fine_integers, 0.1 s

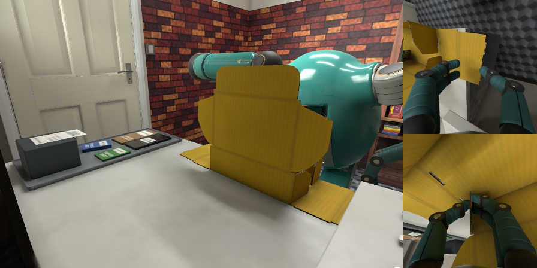R 565 -1 30, 34 -17 -92, 50 87 2, 0, tips 0 -6 144, 12 8 147, -12 7 145. L 540 310 48, 0 -47 -88, -1 88 -47, 35, tips 0 27 146, 12 -26 146, -12 -26 146. Base. Camera 967 331 252, -65 -70 -30, -73 68 -2
56527,-141,3043,7145,26600,-1130,0,0,-587,14441,1152,849,14747,-1152,731,14507,54029,31028,4773,112,-30463,7539,3547,0,2694,14555,1152,-2562,14636,-1152,-2564,14636,0,0,0

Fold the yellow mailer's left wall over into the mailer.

56441,-67,2636,7160,26746,-1193,0,0,1604,13151,1152,-1544,13446,-1152,-873,13804,53948,31213,2086,107,-30380,7917,3565,0,2666,14548,1152,-2521,14709,-1151,-2521,14709,-1,-1,-2
